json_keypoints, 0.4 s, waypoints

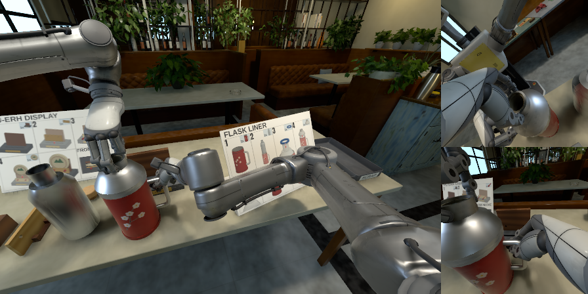R 534 76 142, 7 64 -77, 99 -10 0, 0, tips 19 53 132, 28 57 137, 6 45 130, -11 46 60. L 527 152 265, 0 0 -100, 100 1 0, 47, tips 13 -18 134, 26 -82 135, 6 -81 135, -11 -44 65. Base. Camera 142 -23 519, 81 -21 -55, -25 -97 0
{"right": {"points": [526.4, -0.5, 234.2, 524.5, 76.9, 142.0, 544.4, 74.9, 142.0], "thumb": [19.2, 53.4, 131.8], "index": [27.6, 57.1, 136.6], "middle": [5.7, 44.8, 130.0], "ring": [-11.1, 46.4, 60.3]}, "left": {"points": [526.5, 152.0, 384.6, 560.3, 152.6, 264.6, 492.9, 151.8, 264.6], "thumb": [13.3, -18.2, 134.0], "index": [25.8, -82.4, 135.5], "middle": [6.4, -81.1, 135.1], "ring": [-10.6, -43.5, 65.3]}, "base": [0.0, 0.0, 0.000]}

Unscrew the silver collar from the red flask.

{"right": {"points": [526.3, -0.2, 235.1, 524.1, 77.2, 142.9, 544.0, 75.2, 142.9], "thumb": [31.2, 79.4, 116.8], "index": [19.6, 34.2, 125.6], "middle": [5.0, 36.8, 124.9], "ring": [-11.1, 46.4, 61.0]}, "left": {"points": [526.5, 154.2, 386.0, 545.2, 173.3, 266.1, 509.0, 135.2, 265.9], "thumb": [16.3, -51.4, 125.7], "index": [23.8, -65.0, 132.3], "middle": [5.9, -64.6, 130.2], "ring": [-10.6, -44.7, 61.3]}, "base": [0.0, -0.1, 0.000]}
